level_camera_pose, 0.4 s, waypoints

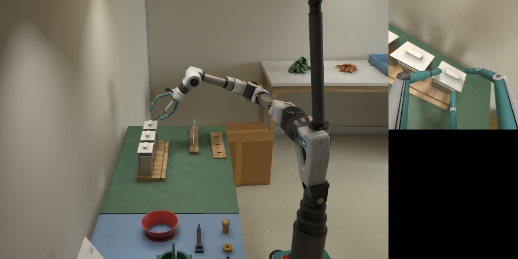R -212 944 2174, -71 71 0, 0 0 100, 68, tips 0 -40 199, 34 20 200, -35 20 200. Base. Camera 1156, 0 43 90, 100 0 0
R447736794429571500500500600068t500500500i500500500m500500500 B500500500

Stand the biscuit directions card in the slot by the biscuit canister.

R457738793441580500538528588067
